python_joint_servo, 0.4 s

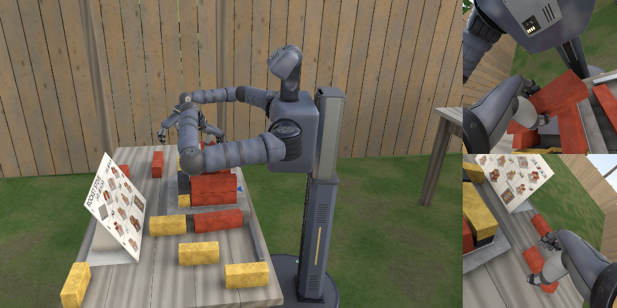R joints 77 62 -77 89 93 -55 -15, 597 -307 200, 0 1 -100, 78 63 0, 72, tips 15 3 125, 21 91 126, 4 90 126, -13 91 122, -28 93 108. L joints 83 21 -74 105 121 -88 -63, 343 -10 278, 0 0 -100, 87 50 0, 44, tips 15 -16 125, 21 -75 126, 4 -75 126, -13 -75 121, -27 -74 109. Torso joints 648. Base. Camera 199 1432 951, 5 -90 -43, -100 -5 0
right.servo_j([1.338, 1.082, -1.348, 1.558, 1.630, -0.954, -0.263])
right.gripper.move(0.072)
right.move_thumb(0.015, 0.003, 0.125)
right.move_index(0.021, 0.091, 0.126)
right.move_middle(0.004, 0.090, 0.126)
right.move_ring(-0.013, 0.091, 0.122)
right.move_little(-0.028, 0.093, 0.108)
left.servo_j([1.457, 0.368, -1.298, 1.836, 2.114, -1.542, -1.108])
left.gripper.move(0.044)
left.move_thumb(0.015, -0.016, 0.125)
left.move_index(0.021, -0.075, 0.126)
left.move_middle(0.004, -0.075, 0.126)
left.move_ring(-0.013, -0.075, 0.121)
left.move_little(-0.027, -0.074, 0.109)
torso.move(0.648)
base.move(0.000, 0.000, 0.000)

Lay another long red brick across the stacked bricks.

right.servo_j([1.308, 0.955, -1.401, 1.317, 1.452, -0.840, -0.028])
right.move_middle(0.004, 0.091, 0.126)
right.move_ring(-0.013, 0.090, 0.122)
left.servo_j([1.462, 0.073, -1.350, 1.700, 2.098, -1.566, -1.198])
left.gripper.move(0.029)
left.move_thumb(0.014, -0.048, 0.116)
left.move_index(0.020, -0.057, 0.121)
left.move_middle(0.005, -0.064, 0.123)
left.move_ring(-0.012, -0.072, 0.121)
left.move_little(-0.027, -0.073, 0.109)
